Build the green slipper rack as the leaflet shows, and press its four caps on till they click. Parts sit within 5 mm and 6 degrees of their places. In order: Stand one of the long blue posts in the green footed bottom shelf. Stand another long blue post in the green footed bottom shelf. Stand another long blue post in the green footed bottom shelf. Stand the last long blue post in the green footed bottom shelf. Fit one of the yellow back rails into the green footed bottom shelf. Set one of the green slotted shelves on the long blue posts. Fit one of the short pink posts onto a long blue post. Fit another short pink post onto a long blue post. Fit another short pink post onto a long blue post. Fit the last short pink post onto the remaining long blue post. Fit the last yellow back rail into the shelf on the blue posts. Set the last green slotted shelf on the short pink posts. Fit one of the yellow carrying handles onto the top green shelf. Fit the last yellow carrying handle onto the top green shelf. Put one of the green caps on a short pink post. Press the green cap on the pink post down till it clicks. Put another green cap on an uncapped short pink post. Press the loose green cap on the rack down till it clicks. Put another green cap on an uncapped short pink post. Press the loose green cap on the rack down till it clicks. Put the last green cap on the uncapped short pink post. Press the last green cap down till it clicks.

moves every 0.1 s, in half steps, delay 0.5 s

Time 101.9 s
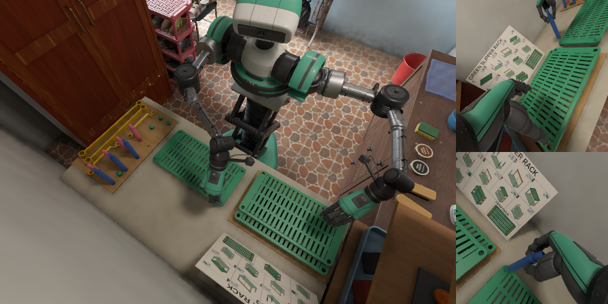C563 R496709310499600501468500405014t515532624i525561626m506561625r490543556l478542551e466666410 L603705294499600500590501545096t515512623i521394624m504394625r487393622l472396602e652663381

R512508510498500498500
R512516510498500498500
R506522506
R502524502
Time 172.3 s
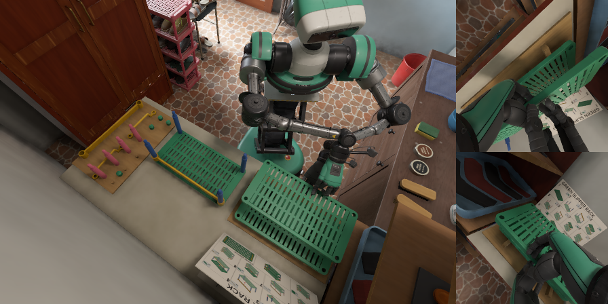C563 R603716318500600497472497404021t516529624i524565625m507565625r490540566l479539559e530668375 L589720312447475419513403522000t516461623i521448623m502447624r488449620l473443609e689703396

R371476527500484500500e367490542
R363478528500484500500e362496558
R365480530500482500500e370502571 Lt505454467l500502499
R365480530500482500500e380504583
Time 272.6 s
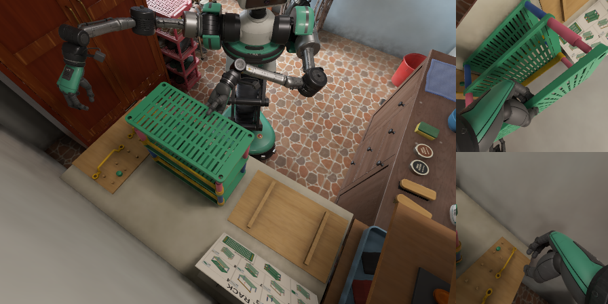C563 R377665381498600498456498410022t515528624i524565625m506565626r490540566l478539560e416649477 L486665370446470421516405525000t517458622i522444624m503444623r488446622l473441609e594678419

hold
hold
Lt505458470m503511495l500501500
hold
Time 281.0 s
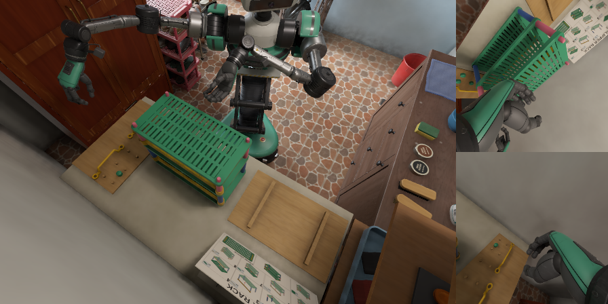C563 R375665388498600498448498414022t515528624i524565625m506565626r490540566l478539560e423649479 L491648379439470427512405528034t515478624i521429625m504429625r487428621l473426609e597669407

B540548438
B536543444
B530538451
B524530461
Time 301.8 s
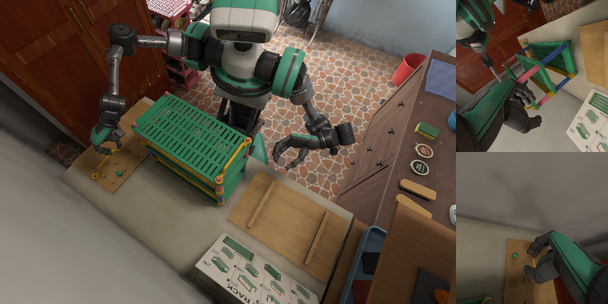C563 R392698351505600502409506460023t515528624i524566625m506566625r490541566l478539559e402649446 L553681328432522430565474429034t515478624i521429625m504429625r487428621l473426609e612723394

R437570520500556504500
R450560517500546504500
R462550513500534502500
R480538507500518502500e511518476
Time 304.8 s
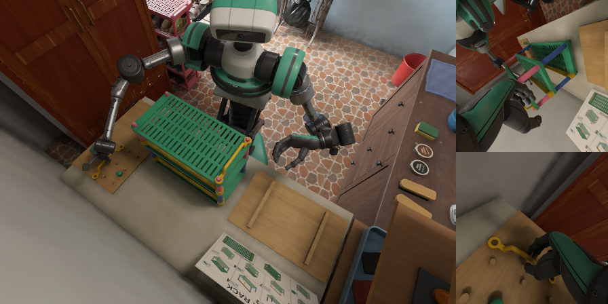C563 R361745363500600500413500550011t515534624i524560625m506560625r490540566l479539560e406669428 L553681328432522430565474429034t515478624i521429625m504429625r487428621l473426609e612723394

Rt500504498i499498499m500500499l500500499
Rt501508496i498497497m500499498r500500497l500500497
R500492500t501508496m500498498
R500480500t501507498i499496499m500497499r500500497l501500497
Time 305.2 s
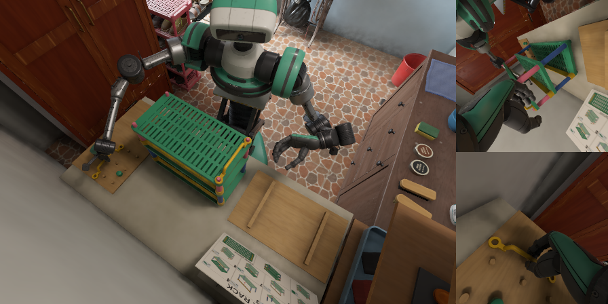C563 R361745363500600500413500550001t515539624i524555625m506555625r490540566l479539560e406669428 L553681328432522430565474429034t515478624i521429625m504429625r487428621l473426609e612723394

R500464500r500500497l501501498
R502452500r500500497l501501498
R500448500r500500497l500500498
R500454500r500500497l500500498e498476506
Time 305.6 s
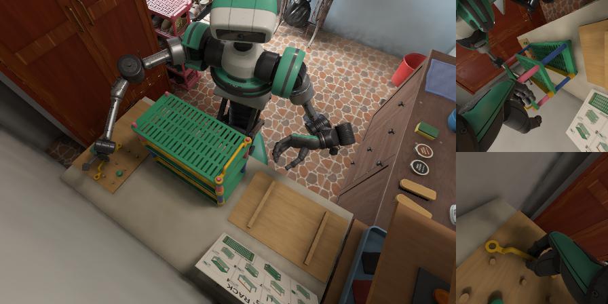C563 R361745363500600500413500550000t515542624i523553625m506553624r490540565l479539559e406669428 L553681328432522430565474429034t515478624i521429625m504429625r487428621l473426609e612723394

R500470500l500500498e500482502
R500486500r500501498l500501498
Rr500501498l500501498
hold
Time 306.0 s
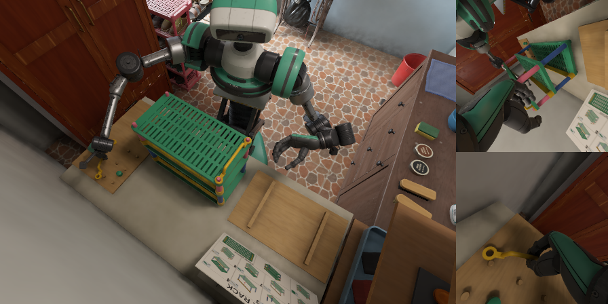C563 R361739363500600500413500550000t515543623i523552625m506552624r490540561l479540555e405666429 L553681328432522430565474429034t515478624i521429625m504429625r487428621l473426609e612723394

Rr499501499l500501499
hold
Rr500501499
R502498500r500502499
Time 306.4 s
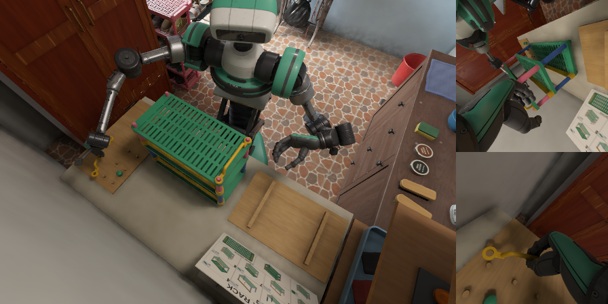C563 R361733363500600500413500550000t515543623i523552625m506552624r490540558l479540553e405663430 L553681328432522430565474429034t515478624i521429625m504429625r487428621l473426609e612724394

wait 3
R500492500500496500500
R500482500500490500500
R500466500500480498500
R500448502500470498500
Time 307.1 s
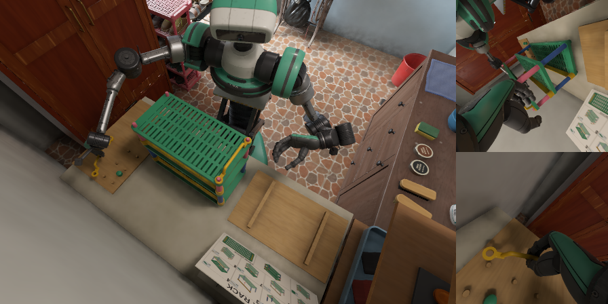C563 R361733363500600500413500550000t515543623i523552625m506552624r490543556l478542551e405663430 L553681328432522430565474429034t515478624i521429625m504429625r487428621l473426609e612724394

R500428502500458498500
R500410502498448498500
R500398500498440496500e486464566
R500390500498436496500e488466562
R498388500500434496500e493472554
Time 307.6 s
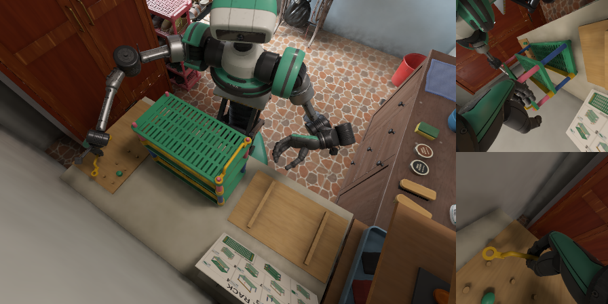C563 R361729363501600500410501544000t515543623i523552625m506552624r490543556l478542551e404661433 L553681328432522430565474429034t515478624i521429625m504429625r487428621l473426609e612724394

R498386500500434496500e495482546
R500386500500432496500e499480540
R502390502498432496500
R514398506498434496500
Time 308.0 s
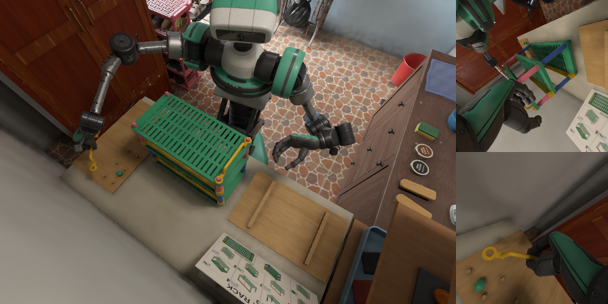C563 R361713363503600500401503512000t515543623i523552625m506552624r490543556l478542551e401655444 L553681328432522430565474429034t515478624i521429625m504429625r487428621l473426609e612724394

R530416511498434496500
R556438518500432496500
R577458524500432496500
R595472529500434496500
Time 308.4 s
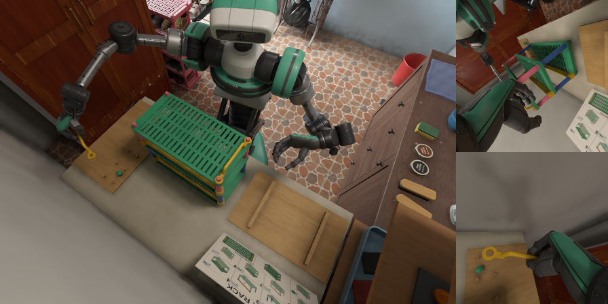C563 R361690363505600502406506467000t515543623i523552625m506552624r490543556l478542551e400650454 L553681328432522430565474429034t515478624i521429625m504429625r487428621l473426609e612724394

R603480531498434496500e497512544
R607484533500432496500e499510540
R609484533500432494500
R609482531500432494500
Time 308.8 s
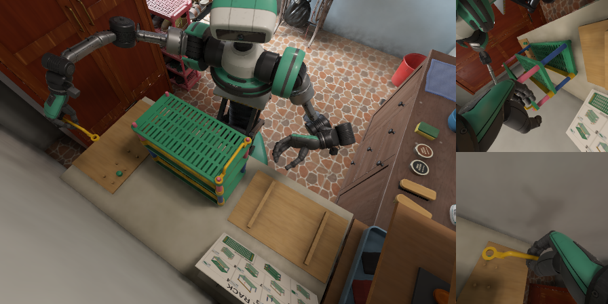C563 R367673365507600504431508428000t515543623i523552625m506552624r490543556l478542551e399649459 L553681328432522430565474429034t515478624i521429625m504429625r487428621l473426609e612723394

R607484531500434494500
R607484533500434494500
R607484533500434494500
R603486531502436494500
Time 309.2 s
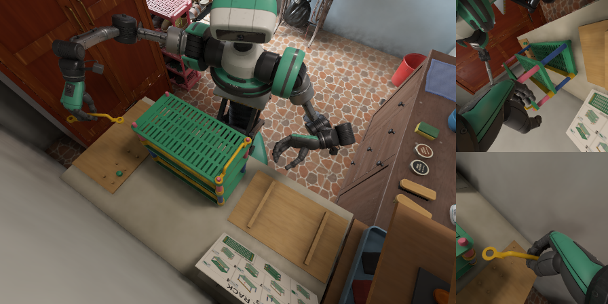C563 R386669371507600507471508405000t515543623i523552625m506552624r490543556l478542551e399651468 L553681328432522430565474429034t515478624i521429625m504429625r487428621l473426609e612724394

R595488527502442496500
R577494522502452496500e502488492
R558502518500464496500
R534512511502480496500
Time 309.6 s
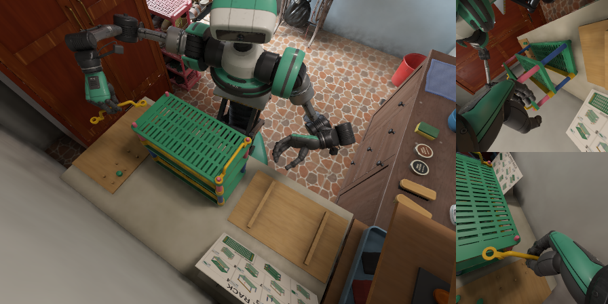C563 R408665377506599509517508402000t515543623i523552625m506552624r490543556l478542551e398653471 L553681328432522430565474429034t515478624i521429625m504429625r487428621l473426609e612724394

R514520504502492498500
R504516500
R500508500
hold
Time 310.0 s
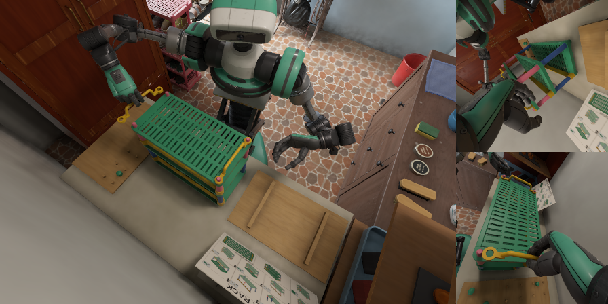C563 R426662383504599511554508416000t515543623i523552625m506552624r490543556l478542551e399652469 L553681328432522430565474429034t515478624i521429625m504429625r487428621l473426609e612724394

hold
hold
R502502498498502502500
R504506498498504504500
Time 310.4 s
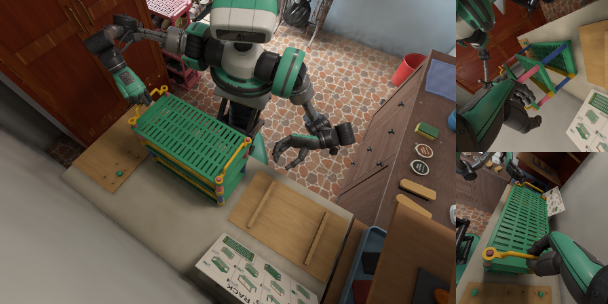C563 R431665384504599512562507422000t515543623i523552625m506552624r490543556l478542551e398652469 L553681328432522430565474429034t515478624i521429625m504429625r487428621l473426609e612724394

R506512498498504504500
R506516500498504504500
R502520500
R500520500
R500518500
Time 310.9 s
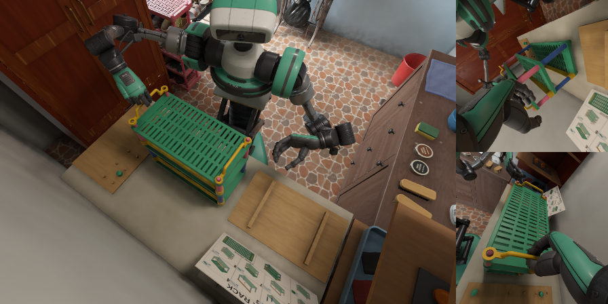C563 R431665384504599512561507421000t515543623i523552625m506552624r490543556l478542551e398652470 L553681328432522430565474429034t515478624i521429625m504429625r487428621l473426609e612724394

R500516500
hold
hold
hold
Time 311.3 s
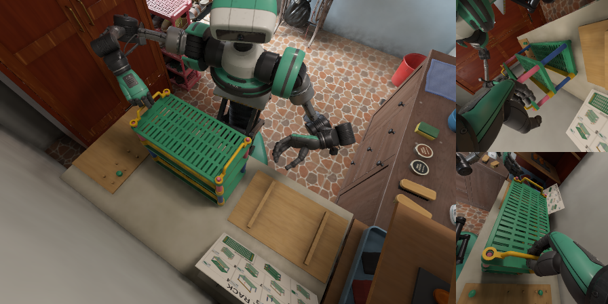C563 R431668384501599511559508420000t515543623i523552625m506552624r490543556l478542551e398653471 L553681328432522430565474429034t515478624i521429625m504429625r487428621l473426609e612724394

Rt501505498i500497499
Rt500502500i500499500m500499500
Rt500499500i500501500m500501500
Rt500499500i499501500m500502500
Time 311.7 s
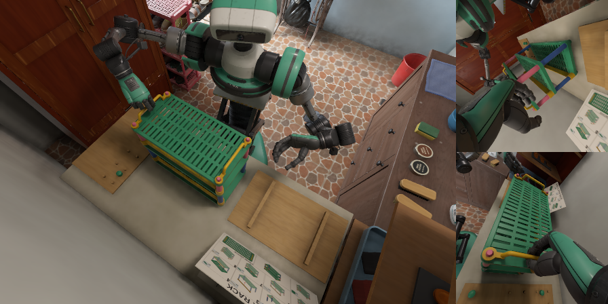C563 R431672384502599511559508420000t515543623i523552625m506552624r490543556l478542551e398655472 L553681328432522430565474429034t515478624i521429625m504429625r487428621l473426609e612724394

Rt500498500i500502500m500502500
Rt500497500i500503500m500503500
Rt500491500i500509500m500509500r500499502l500500503
Rt500488501i500511500m500511501r500498506l501498505
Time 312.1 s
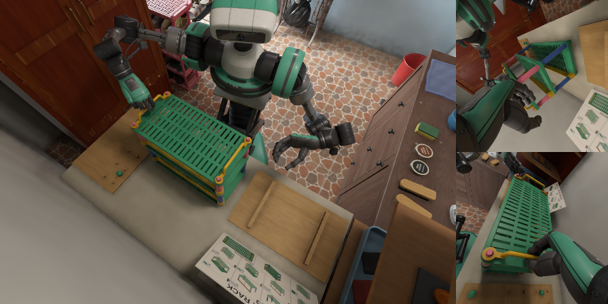C563 R431672384501599511559508420000t515543624i524553626m507552625r490543556l478542551e398655472 L553681328432522430565474429034t515478624i521429625m504429625r487428621l473426609e612724394

Rm500509501r500499504l501497505
Rt500494500r500499506l501498504
Rt500497500r500499505l500499504
Rr500498503l500500502
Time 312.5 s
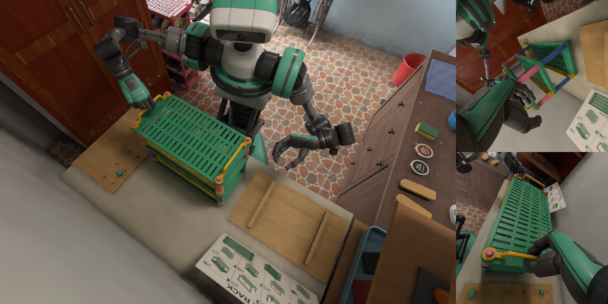C563 R431672384501599511559508420000t515540624i523555626m507554625r490543556l478542551e398655472 L553681328432522430565474429034t515478624i521429625m504429625r487428621l473426609e612724394

R500498500r500500502l500500502
R500488500r500500501
R500474500
R496454498
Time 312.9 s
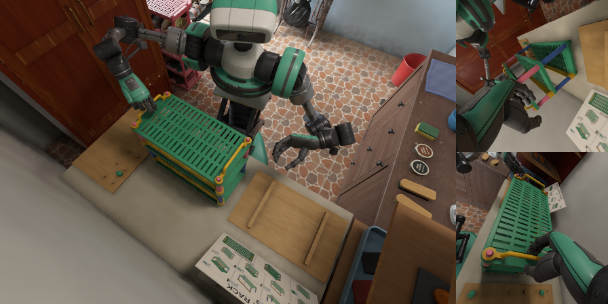C563 R431672384501599511559508420022t515529625i523565626m507566625r490541562l479539557e398655472 L553681328432522430565474429034t515478624i521429625m504429625r487428621l473426609e612724394

R484444490500502500500t500499500i500502500m500502500
R451454465498506500500
R416476442498510502500t500498500i500502500m500502500e505478460
R394496427496514502500e507476456
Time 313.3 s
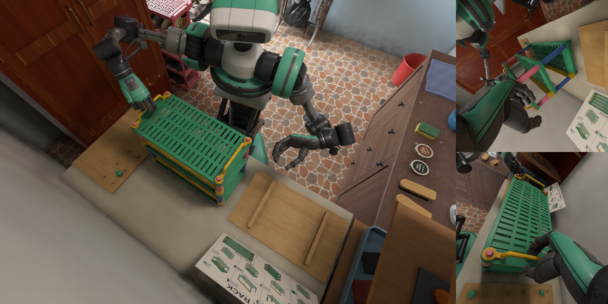C563 R431671384501599511559508420024t515527624i523566626m507566626r490540566l478539560e398654471 L553681328432522430565474429034t515478624i521429625m504429625r487428621l473426609e612724394

R390510423496514502500t500498500i500502500m500502500
R394534427496514502500
R402556431496516502500t500498500i500502500m500502500
R412582440496516504500
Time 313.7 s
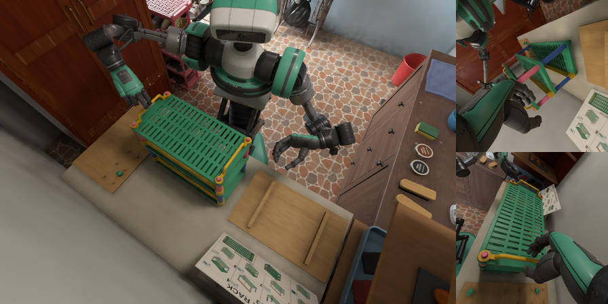C563 R427661381502599510558507419026t515527624i523567626m507567626r490540566l478539560e399651467 L553681328432522430565474429034t515478624i521429625m504429625r487428621l473426609e612724394

R421598446496514504500t500498500i500502500m500502500
R425608450496514504500e499528476
R429610452496514502500t500498500i500502500m500502500e501528472
R437614458496514502500e499530472
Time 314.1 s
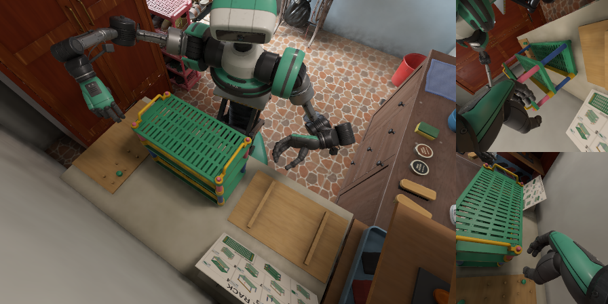C563 R407663366502600508550506414030t515525624i523569626m507569626r490540566l478539560e400648457 L553681328432522430565474429034t515478624i521429625m504429625r487428621l473426609e612724394

R445622463496514502500
R457628471494516504500t501499500
R469632479496516504500
R482634492496516504500
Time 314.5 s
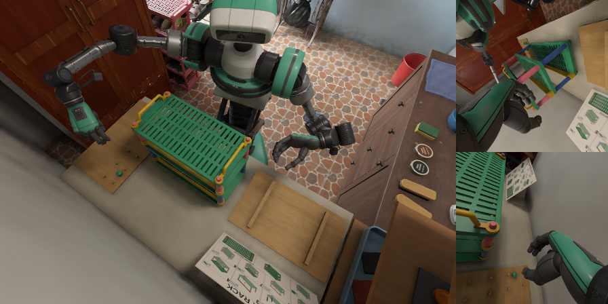C563 R390681355502600506541505409034t515523624i523571626m507572626r490540566l478539560e400652450 L553681328432522430565474429034t515478624i521429625m504429625r487428621l473426609e612724394

R494632498496514502500t500499500i500501500e496540508
R500620502496512502500e496534506
R500598502496508502500
R500570502
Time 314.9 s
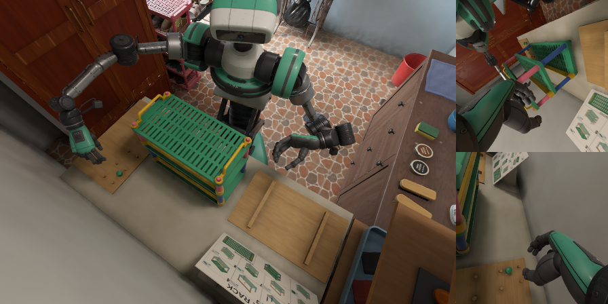C563 R379704347502600503532503405036t515521624i523573626m507573626r490540566l478539560e400660444 L553681328432522430565474429034t515478624i521429625m504429625r487428621l473426609e612724394

R500542500498502500500
R500520500
hold
hold
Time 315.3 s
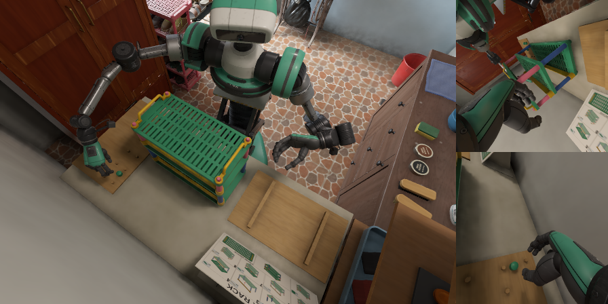C563 R377730346501600501523501403037t515521624i523573626m507573626r490540566l478539560e399668445 L553680328432522430565474429034t515478624i521429625m504429625r487428621l473426609e612723394

hold
R502506500
R502516500t500501500i500499500m500499500
R504530500
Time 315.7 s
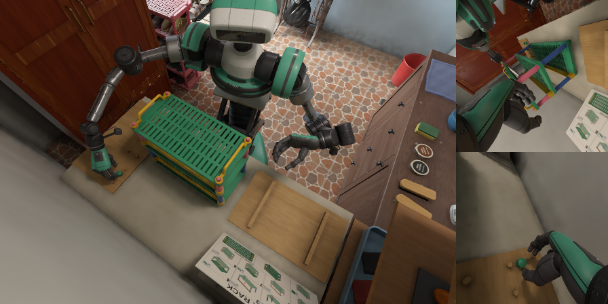C563 R377740346500600500521500402038t515520624i523574626m507573626r490540566l478539560e399672444 L553681328432522430565474429034t515478624i521429625m504429625r487428621l473426609e612724394

R502538502
R504534500t500501500i500498500
R502524500
R502512500
hold
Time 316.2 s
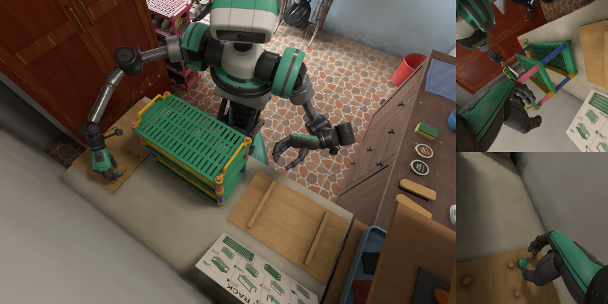C563 R377742346500600500521500402037t515521624i523573626m507573626r490540566l478539560e399673444 L553681328432522430565474429034t515478624i521429625m504429625r487428621l473426609e612724394

hold
Rt500503500i500497500m500497500
Rt500505500i500494500m500494500
hold
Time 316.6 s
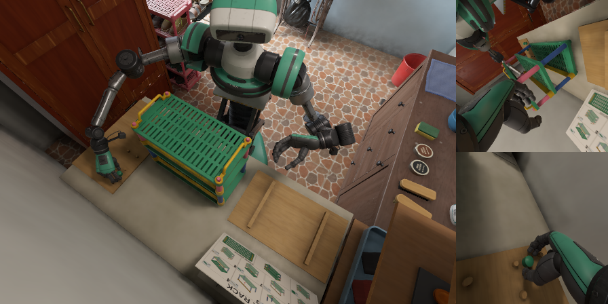C563 R378748346501600500521500402035t515522624i523571626m507572626r490540566l478539560e400676443 L553681328432522430565474429034t515478624i521429625m504429625r487428621l473426609e612724394

Rt500505500i500494500m500494500
Rt500505500i500494500m500494500
Rt500505500i500494500m500494500
Rt499500500i500499500m500497500
Rt500507498i500497499m499497498l500500499
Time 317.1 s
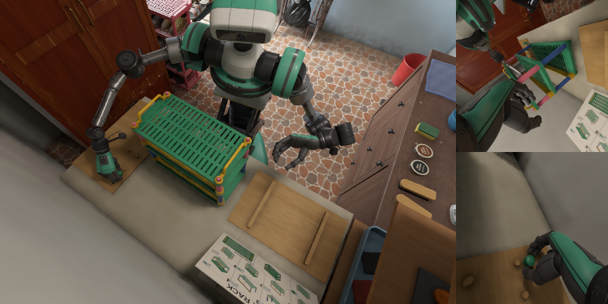C563 R378749346500600500521500402030t515524624i523568626m507569626r490540566l478539560e400676443 L553681328432522430565474429034t515478624i521429625m504429625r487428621l473426609e612724394

Rt501514496i499494498m499495497r500500497l501500497
Rt502519494i499492497m499492496
Ri499492497r500500497l501501497
Rt502518495i499491497m500491497r500500497l501500497
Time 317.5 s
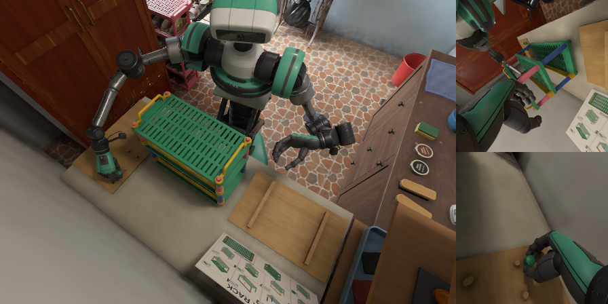C563 R378749346500600500521500402020t515527625i524562626m507562626r490540566l478539560e400676443 L553681328432522430565474429034t515478624i521429625m504429625r487428621l473426609e612724394

Rl500500498
Rm500491496r500500497l500500498
hold
Ri498491497r500501497l500501498
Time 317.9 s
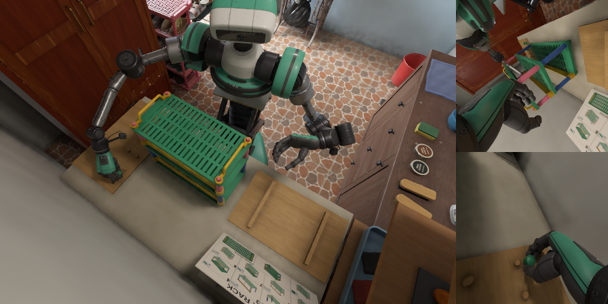C563 R378749346500600500521500402017t515529624i524561626m506562625r490540564l479539557e400676443 L553681328432522430565474429034t515478624i521429625m504429625r487428621l473426609e612724394

R500492500
R500482500
R504462502500498500500r499501498l500501498
R512442504500494500500e494472514
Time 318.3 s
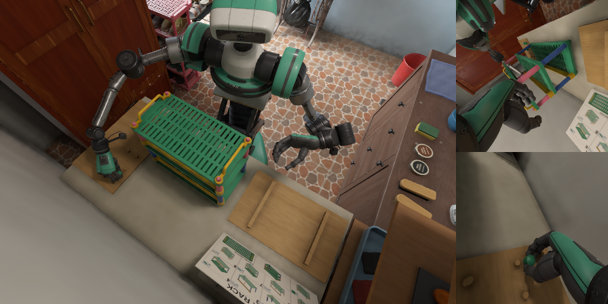C563 R378749346500600500521500402017t515530624i524561625m506562626r490540560l479539554e400676443 L553681328432522430565474429034t515478624i521429625m504429625r487428621l473426609e612724394

R522418509500490500500e491462522
R532396513500484500500r500502499l500501500e493456532
R540382517500480500500e493458532
R542374517500480500500e495460526
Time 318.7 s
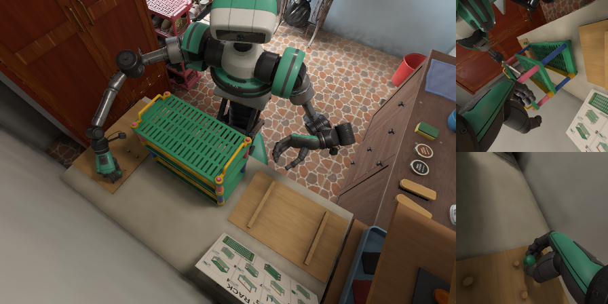C563 R378748346500600500521500402017t515529624i524561625m506562625r490541558l479540553e400676444 L553681328432522430565474429034t515478624i521429625m504429625r487428621l473426609e612724394

R541374519502478498500e499464522
R544372517502478498500e502466514
R546372517500478498500e502464508
R546374517500478500500e504466502
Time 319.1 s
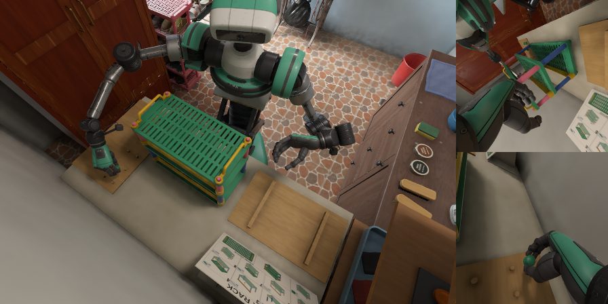C563 R381733348500600500527500404017t515529624i524561625m506562625r490542556l478542551e398669448 L553681328432522430565474429034t515478624i521429625m504429625r487428621l473426609e612724394

R551376521500478500500e506464500
R563382526502478498500e506468498
R575394530502478498500e506470502
R585406534500478498500e506470510
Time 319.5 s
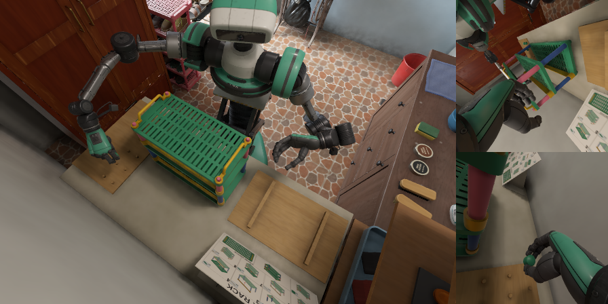C563 R390708351500600500541500409017t515529624i524561625m506562625r490543556l478542551e398661453 L553681328432522430565474429034t515478624i521429625m504429625r487428621l473426609e612724394

R585422534500480500500e506474512
R573442532500482500500
R549472521502488498500
R524496509
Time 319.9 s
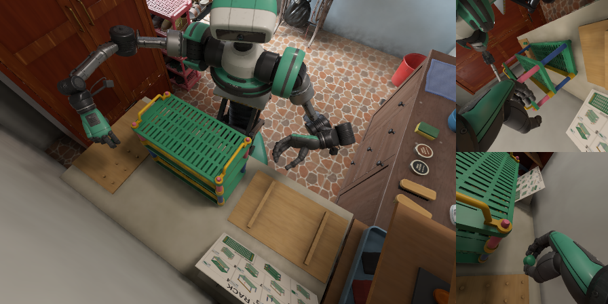C563 R400683355500600500554500416017t515529624i524561625m506562625r490543556l478542551e399654454 L553681328432522430565474429034t515478624i521429625m504429625r487428621l473426609e612724394

R508512502
hold
hold
hold
